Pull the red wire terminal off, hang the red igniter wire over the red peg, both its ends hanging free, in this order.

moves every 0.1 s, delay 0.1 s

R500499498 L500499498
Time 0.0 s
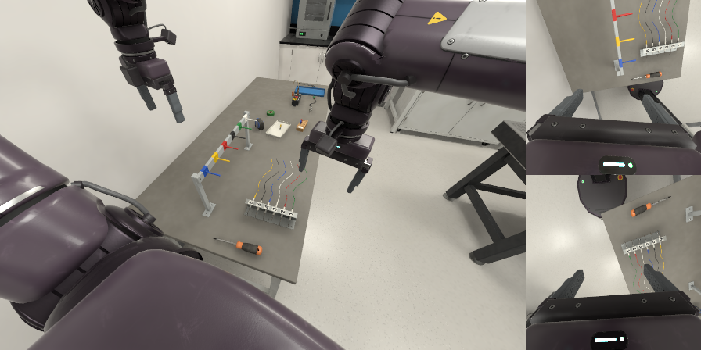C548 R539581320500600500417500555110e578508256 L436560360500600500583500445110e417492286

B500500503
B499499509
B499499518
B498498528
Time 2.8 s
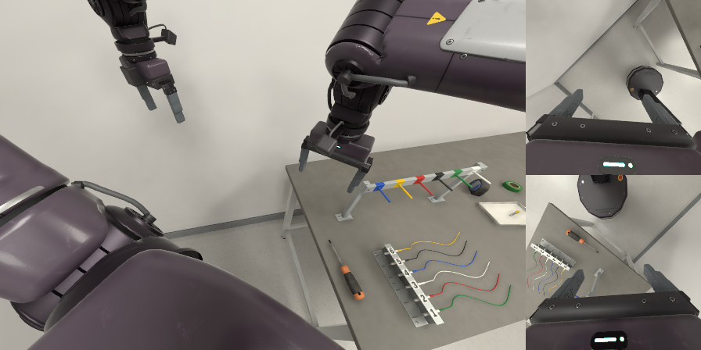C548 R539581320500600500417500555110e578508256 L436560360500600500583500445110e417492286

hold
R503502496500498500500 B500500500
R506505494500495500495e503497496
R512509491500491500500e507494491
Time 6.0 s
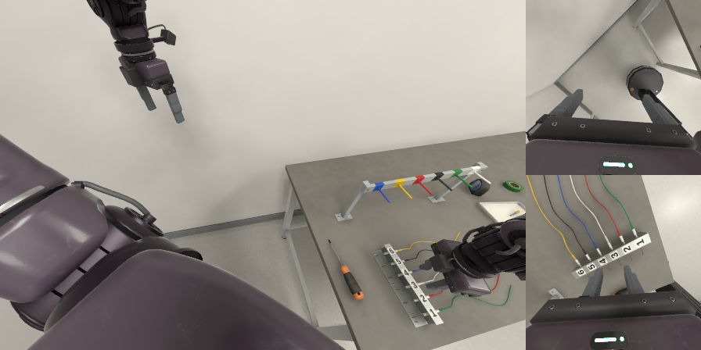C548 R620643278500600499488499401033e624541212 L435560360500600500583500445110e416493287

R526520485501481500496e503517490
R524517487500483500500e502512494
R520514489500485500500
R514510492501489499500
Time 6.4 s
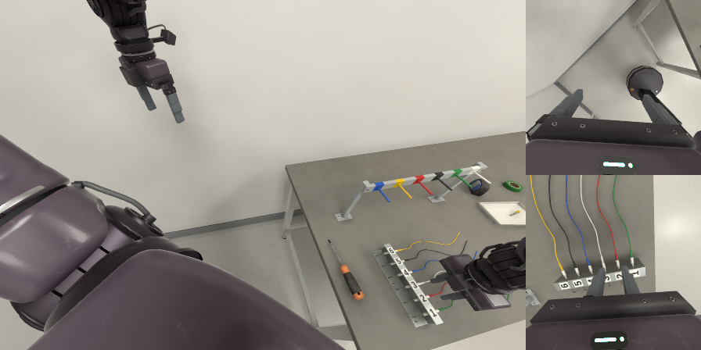C548 R631651273499600500514500401029e625546208 L435560360500600500583500445110e416493287

R508506494500494499500
R503502497500497500500
hold
R500500499
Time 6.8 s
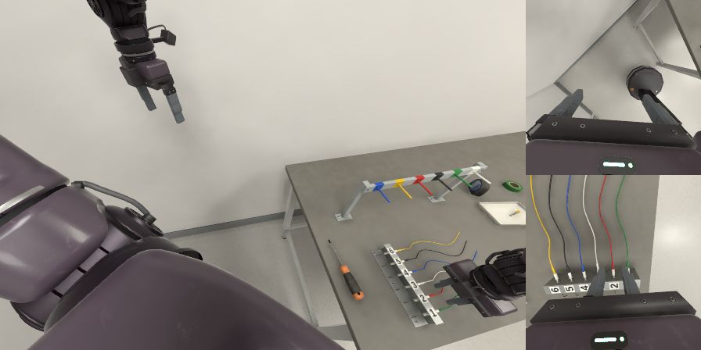C548 R633653272500600500520500402029e625546208 L435560360500600500583500445110e416493287

hold
R500501499
R499507499
R498514500
R497520500
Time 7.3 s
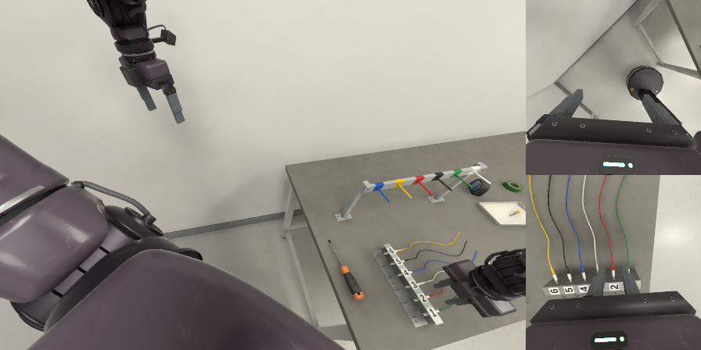C548 R633656272500600500520500402029e625548209 L436560360500600500583500445110e416493287

R498523499
R499520499
R499513499
R500506499
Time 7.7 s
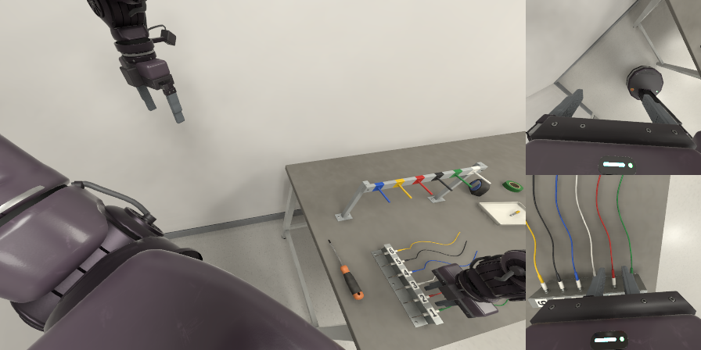C548 R632665272500600500520500402029e625552212 L435560360500600500583500445110e416493287

hold
hold
R499499500500500500471
hold
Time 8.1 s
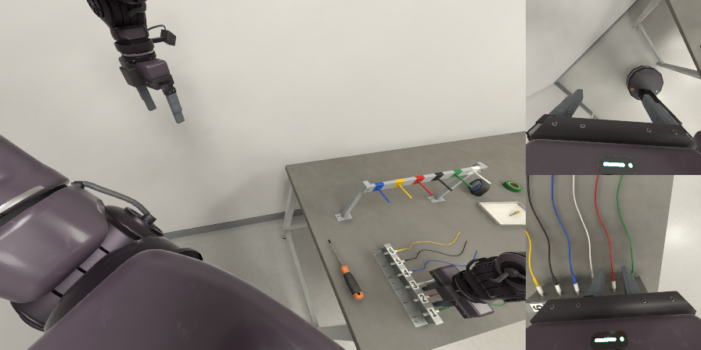C548 R632666272500600500520500402029e625552212 L435560360500600500583500445110e416493287

hold
hold
hold
hold
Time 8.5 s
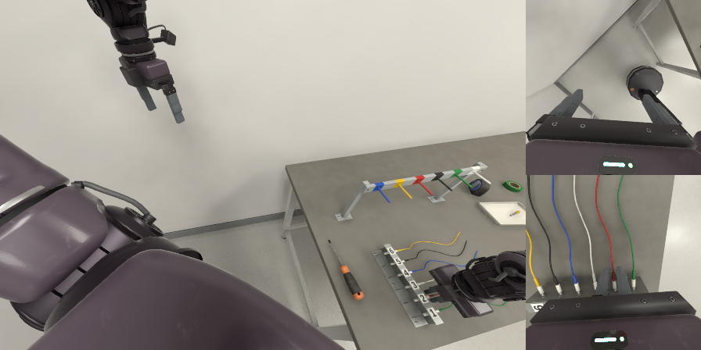C548 R632666272500600500520500402004e625552212 L435560360500600500583500445110e416493287

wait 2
R500499499
R502499499
R505499500
R509499501
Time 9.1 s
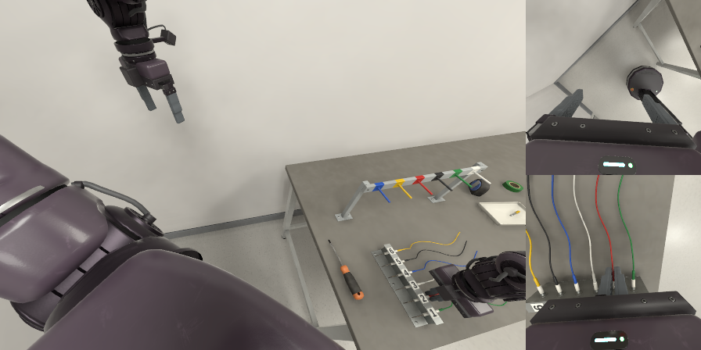C548 R633666272499600499520500402004e625552212 L436560360500600500583500445110e416493287

R513499502
R515499502501501499500
R512499501
hold
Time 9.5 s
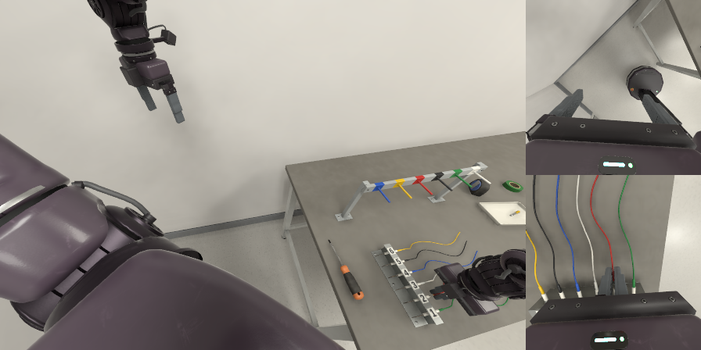C548 R638666273500600500519500402004e624553213 L436560360500600500583500445110e416493287

R501499499
hold
hold
hold
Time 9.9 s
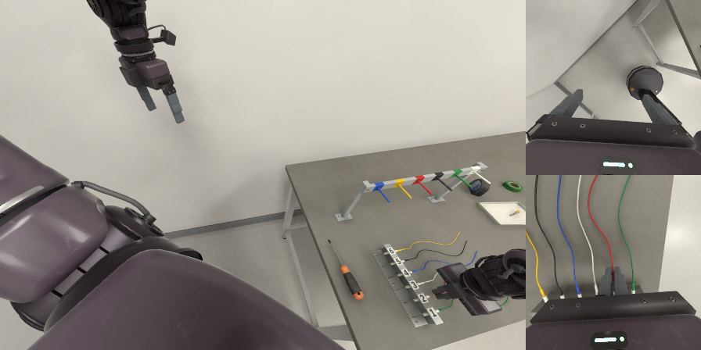C548 R638666273500600500519500402004e625553214 L435560360500600500583500445110e416493287

hold
R501497499
R502494499
R503490500
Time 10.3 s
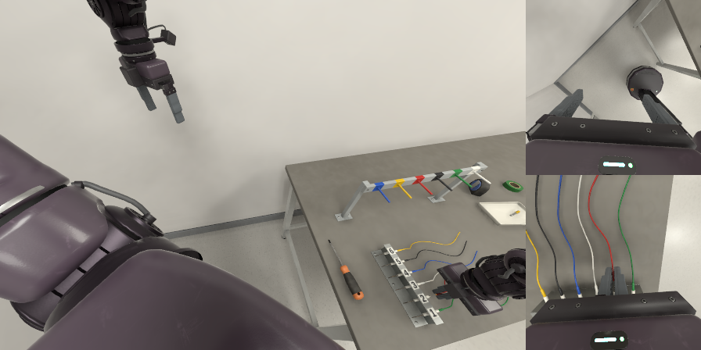C548 R639665273500600500519500402004e624552213 L435560360500600500583500445110e416493287

R503487502501500500500
R504482505503499500500
R505478509504499500500
R505474513506499501500
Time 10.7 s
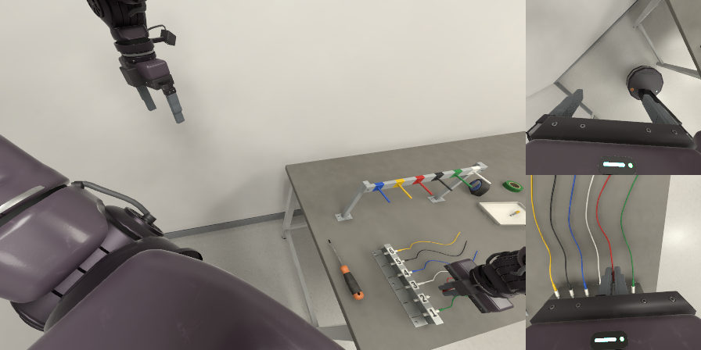C548 R641657276500600504520504402004e625549211 L435560360500600500583500445110e416493287

R505470517509499502500
R505467521511499502500
R504464525513498501500
R502463529515498502500
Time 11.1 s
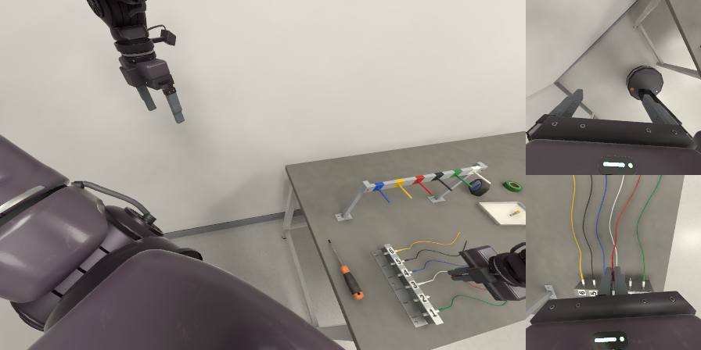C548 R643643285497598520522520404004e625546205 L435560360500600500583500445110e416493287

R501463532517498503500
R501463534518498502500
R500463535519498502500e500498491
R500462534519498502500e500498493
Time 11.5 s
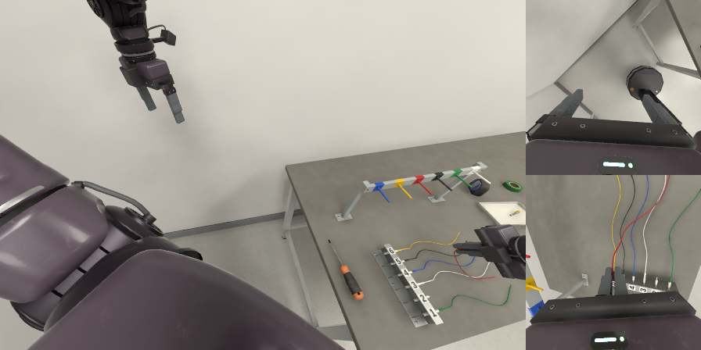C548 R644627301493589545524545414004e625545200 L435560360500600500583500445110e416493287

R500462534519497503500e500499496
R500462534519497503500
R500462533519498502500
R500464531517498502500
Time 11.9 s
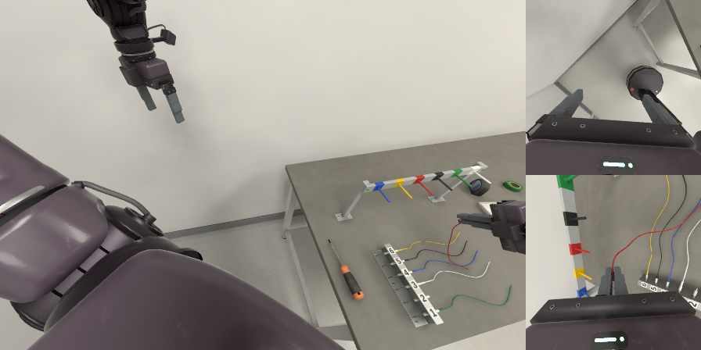C548 R644609318487571570525570433004e625545199 L435560360500600500583500445110e416493287

R500468527516498502500
R499472524514499502500
R499476519512499502500
R500481515509499501500
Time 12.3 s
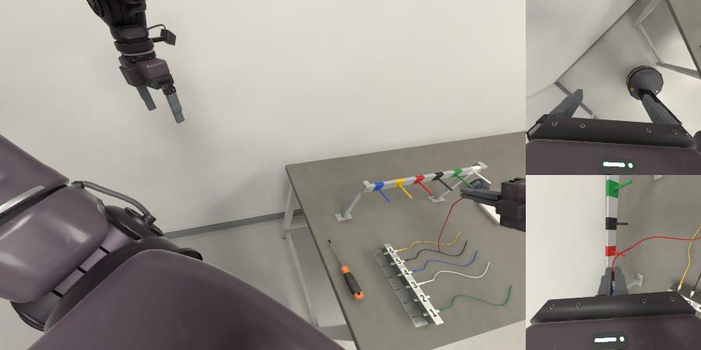C548 R644598327484557581524581447004e625547200 L435560360500600500583500445110e416493287

R500485511507499501500
R499489508505499500500
R499493504503500500500
R499496501502500500500
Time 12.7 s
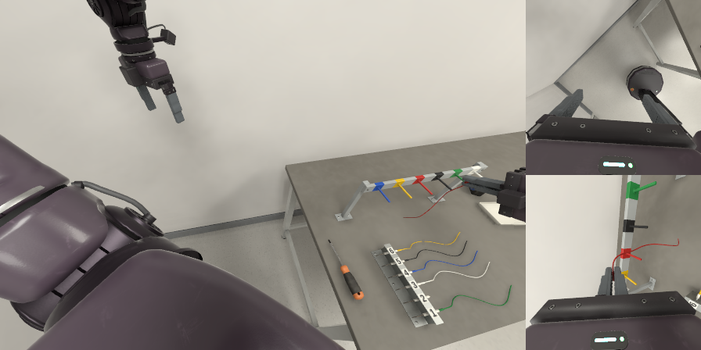C548 R644594331483551584524585454004e625548201 L435560360500600500583500445110e416493286

hold
hold
hold
hold
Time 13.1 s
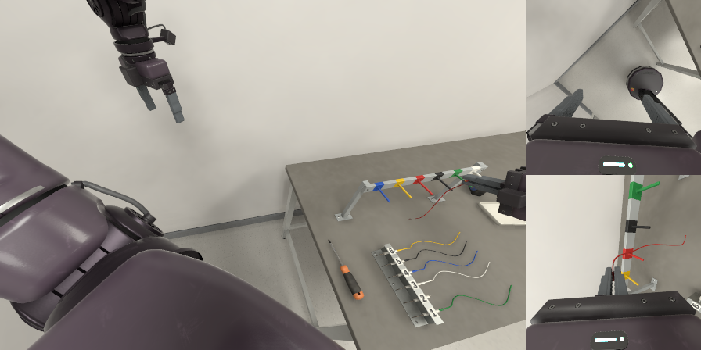C548 R644593331483550585524586454004e625548201 L435560360500600500583500445110e416493287

hold
R499499498
hold
hold
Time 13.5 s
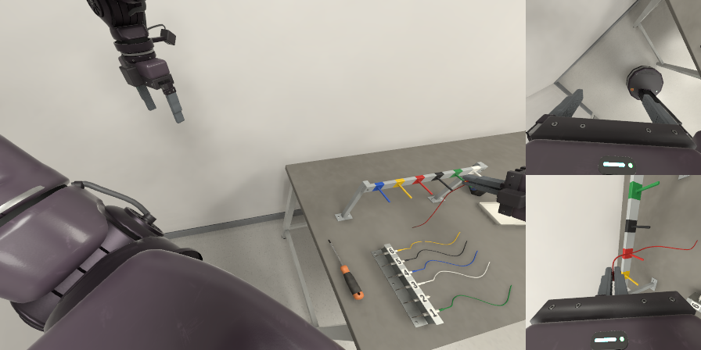C548 R644593331483550585524586454004e625548201 L435560360500600500583500445110e416493286

R499499499
hold
hold
R498500502500499499500
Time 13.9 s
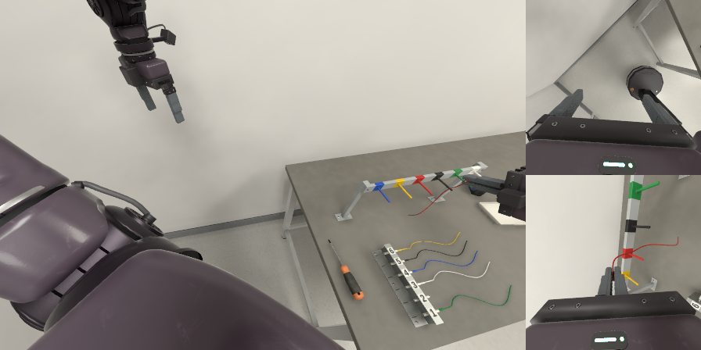C548 R644593331483550585524586454004e625548201 L435560360500600500583500445110e416493287

R497500506501498497500
R496501513501497495500
R495503519502496492500
R493505523502495490500
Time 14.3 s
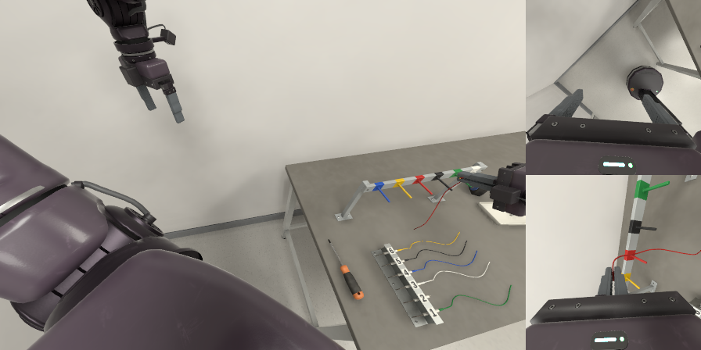C548 R642595338483550585535584458004e625548207 L435560360500600500583500445110e416493287

R491507523502494488500
R488511518503493487500
R486516510503492486500e498501514
R484522502503491486500e499502508
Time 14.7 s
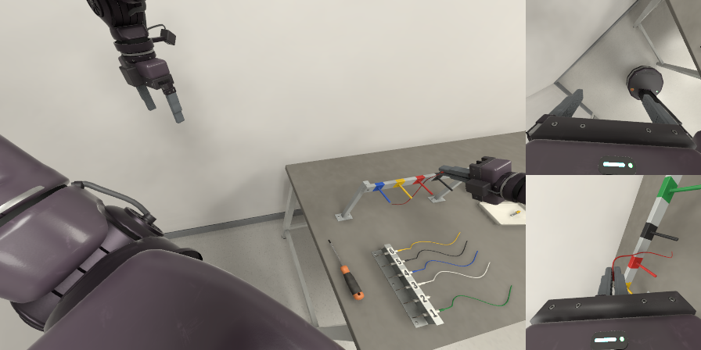C548 R638600345483551585552577464004e624548214 L435560360500600500583500445110e416493286

R484525498504491485500
R486529496504491485500
R489530496503491485500
R493531498503491486500
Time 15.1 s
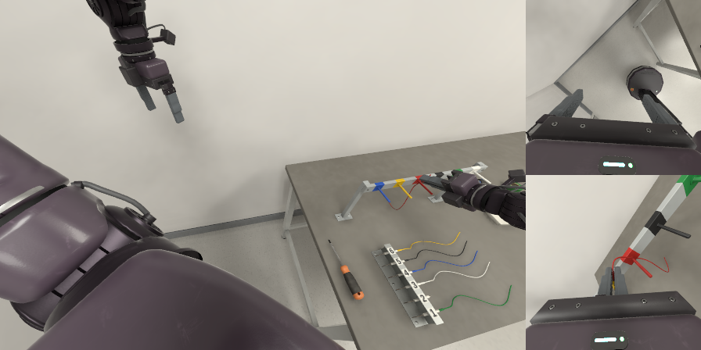C548 R632612345483550585573564477004e624551215 L435560360500600500583500445110e416493286

R496532499503491486500
R500532499504492485500
R501532499504492485500
R502533499503491485500
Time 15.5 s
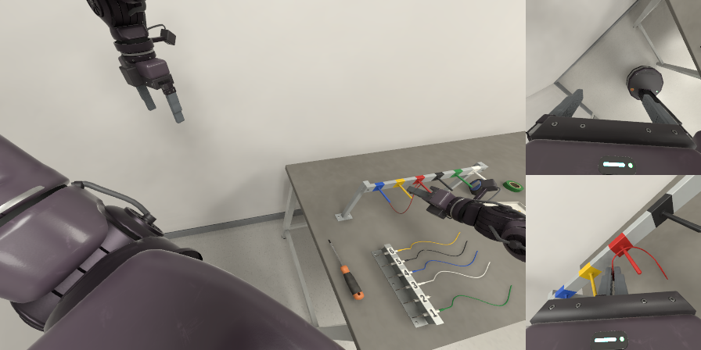C548 R631627345483550585588547490004e623557219 L435560360500600500583500445110e416492286

R501534499503491484500
R502534500503491484500
R502533500503491485500
R502533500504491485500
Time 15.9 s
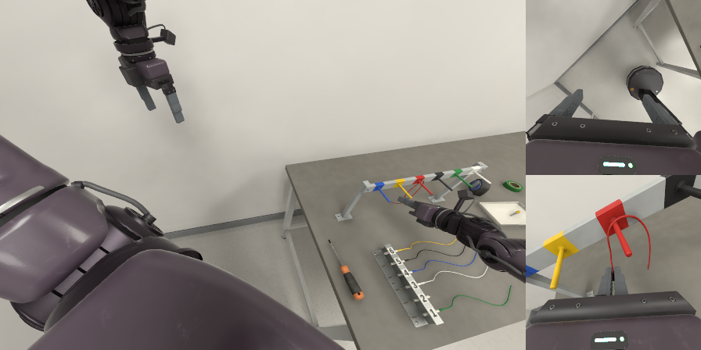C548 R632642345482550585597525505004e620564226 L435560360500600500583500445110e416493286

R501533499504492485500
R501529500503493487500
R501524500502494489500
R501517499501496492500
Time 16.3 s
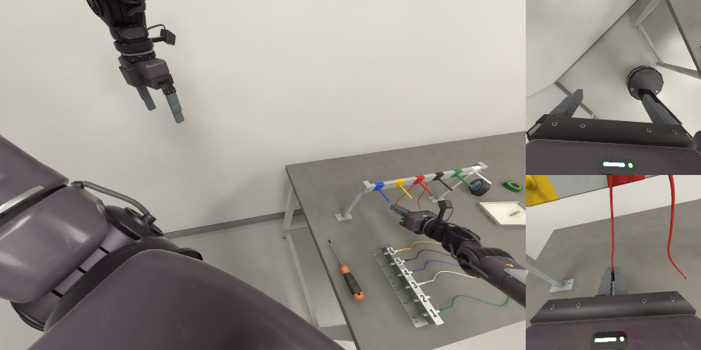C548 R633655346482550585598505518004e616573232 L435560360500600500583500445110e416493286

R500510498501497495500
R500503498
hold
hold
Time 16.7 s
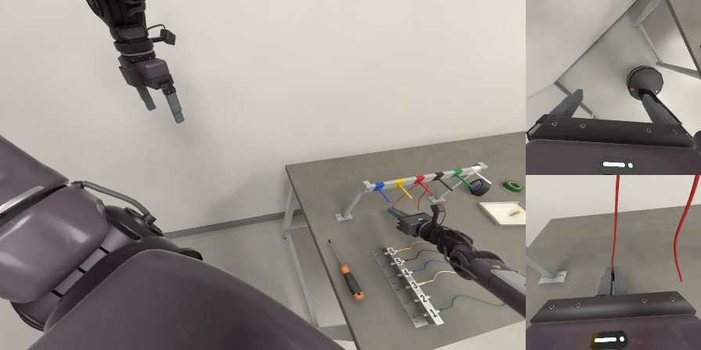C548 R633658346482550585598500520004e615575233 L435560360500600500583500445110e416493286

R500499499
hold
hold
hold
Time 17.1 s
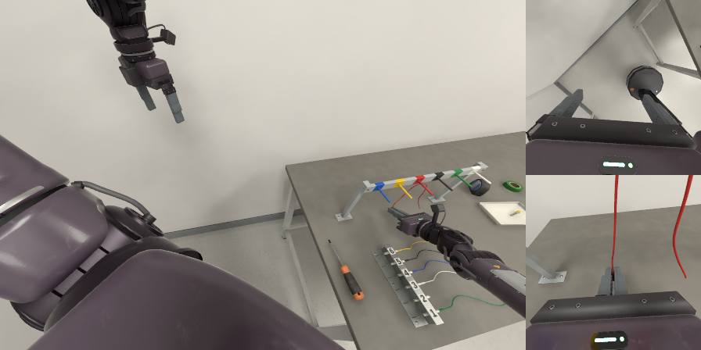C548 R633658346482550585598500520004e614575233 L435560360500600500583500445110e416492286

hold
R500499499500500500526
hold
hold
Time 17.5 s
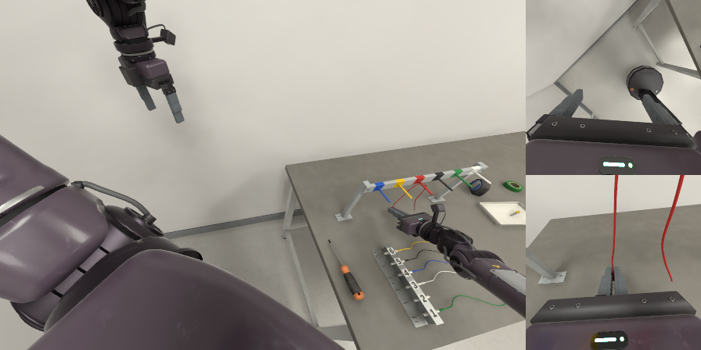C548 R633658346482550585598500520004e614576233 L435560360500600500583500445110e416493286

hold
hold
hold
hold
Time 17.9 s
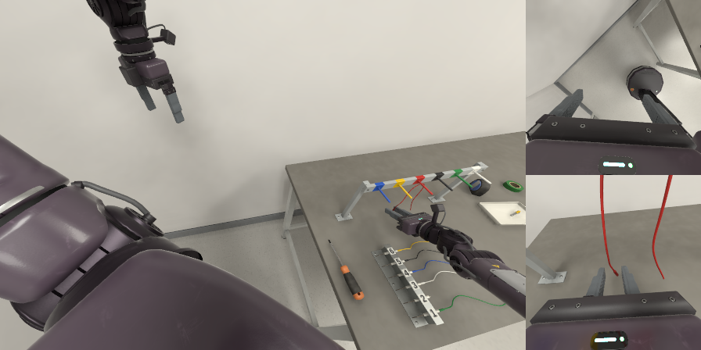C548 R633658346482550585598500520030e614576233 L435560360500600500583500445110e416493286

hold
R500498498
R500498495
R501497490500500500505
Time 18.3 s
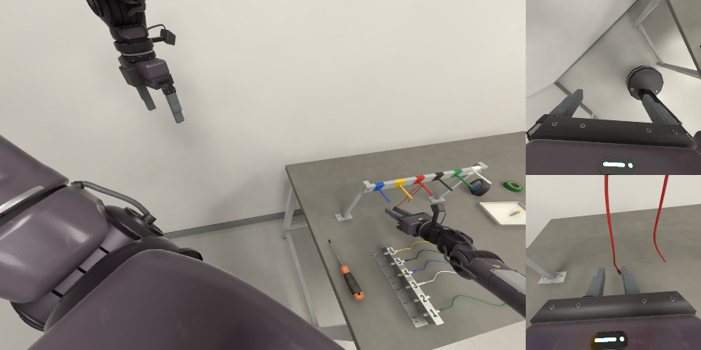C548 R633658345482550585598500520030e615575233 L435560360500600500583500445110e416492286

R503495483
R505492476500500500513
R506486470
R506480467501500500513e514484466
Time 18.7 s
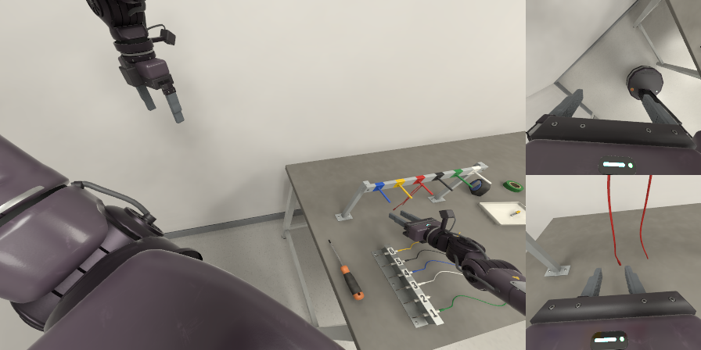C548 R635655336483550585598500520043e620569224 L435560360500600500583500445110e416493286

R506473466e513481461
R507467466500500500509e511477461
R506467469e507481462
R504471474500499500503e503486466
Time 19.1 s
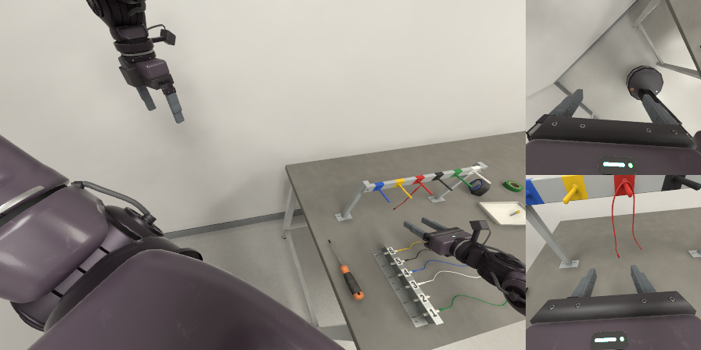C548 R638641321483550585598500519066e625560206 L435560360500600500583500445110e416493287

R503478482
R502487489
R501494495
R500498498
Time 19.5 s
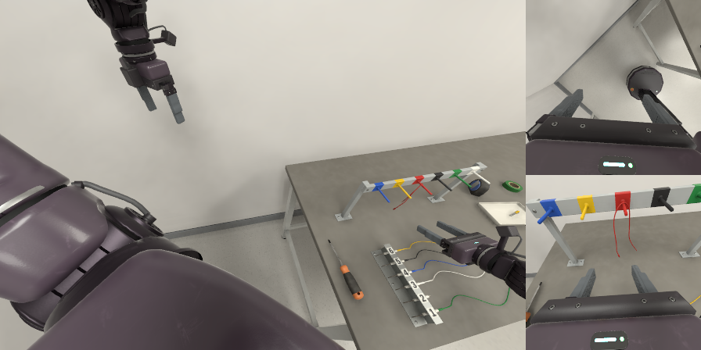C548 R639636317483550585598500520066e625557199 L436560360500600500583500445110e416493287

hold
hold
hold
hold
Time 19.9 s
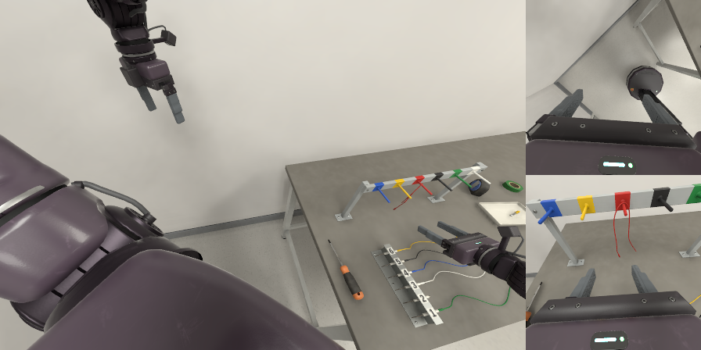C548 R639636317483550585598500520066e625557199 L435560360500600500583500445110e416493287

R500498499
hold
hold
hold
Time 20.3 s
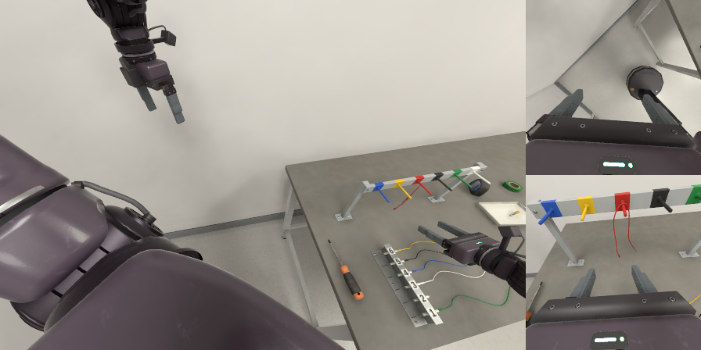C548 R639636317483550585598500520066e625557198 L435560360500600500583500445110e416493287

hold
hold
hold
hold
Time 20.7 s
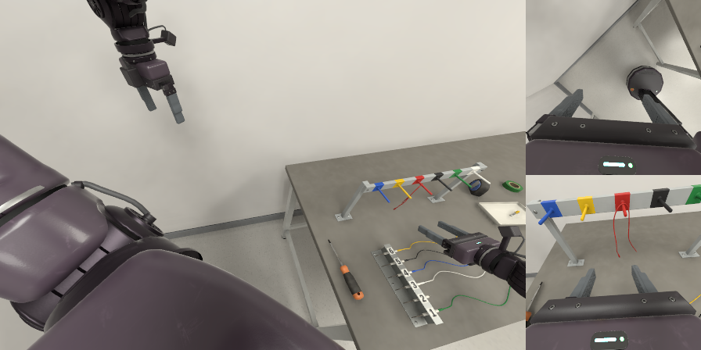C548 R639636317483550585598500520066e625557198 L435560360500600500583500445110e416493287

hold
hold
hold
hold
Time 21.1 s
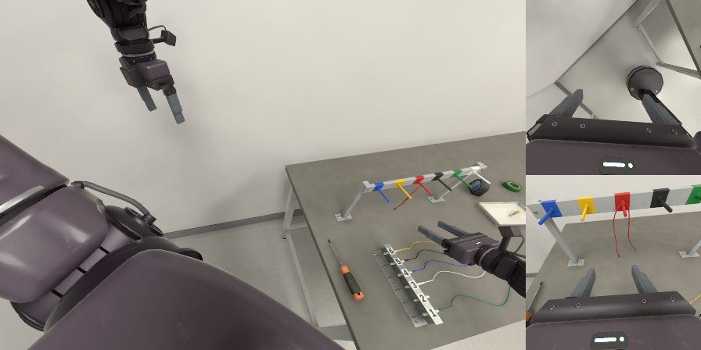C548 R639636317483550585598500520066e625557198 L435560360500600500583500445110e416493287

done
